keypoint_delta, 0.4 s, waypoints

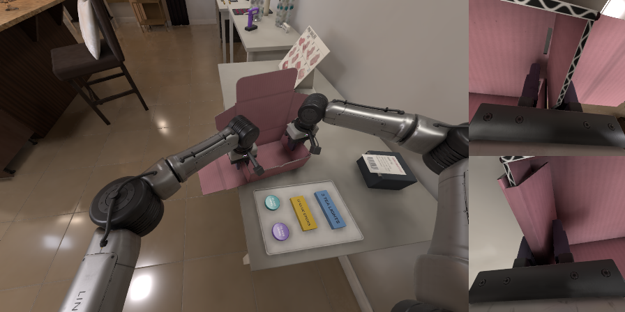R 239 482 397, -2 100 0, -95 -2 -31, 19. L 26 505 325, 0 100 0, -95 0 -32, 22. Base. Head -22 55. Camera 533, 0 82 58, 100 0 0

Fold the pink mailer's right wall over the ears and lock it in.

R498497500492499496515501504 L500500500500500500500500500 B500500500
